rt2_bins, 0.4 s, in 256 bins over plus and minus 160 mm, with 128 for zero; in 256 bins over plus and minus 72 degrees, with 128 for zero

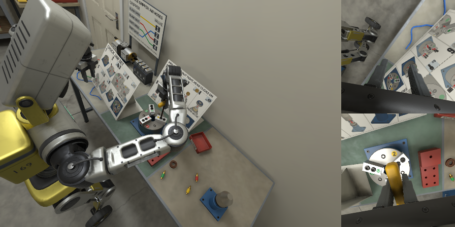R 510 -125 228, 0 0 -100, -4 -100 0, 17. L 309 270 212, 0 0 -100, 94 35 0, 43. Base. Camera 54 -445 820, 57 33 -75, 69 -69 21

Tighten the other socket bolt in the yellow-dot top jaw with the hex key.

0 128 128 125 128 128 174 254 128 128 128 128 128 128 156 128 128 128
